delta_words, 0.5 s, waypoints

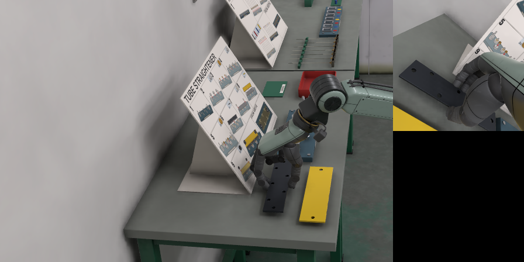R 106 873 1377, 0 100 0, -97 0 24, 42, tips 20 25 148, 31 86 150, 8 87 150, -13 49 73. Base. Camera 1749, -5 46 89, 99 11 0

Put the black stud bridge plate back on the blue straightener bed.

R right 11 up 54 away 31 tipaway 0 close 14t502525494i499487497m499488496r500502496 B500500500
